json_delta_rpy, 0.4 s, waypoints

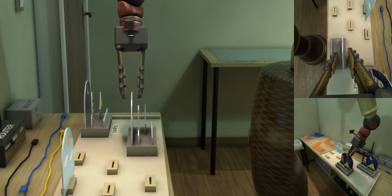R 524 -16 913, -10 40 -91, 97 25 0, 30. Camera 224 1126 1208, 21 -94 -26, -98 -22 0

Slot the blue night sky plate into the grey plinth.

{"arm": {"position": {"x": -19.8, "y": -15.6, "z": 78.4}, "rotation": {"roll": 0.0, "pitch": 0.0, "yaw": -0.9}, "grip": 0.54}}
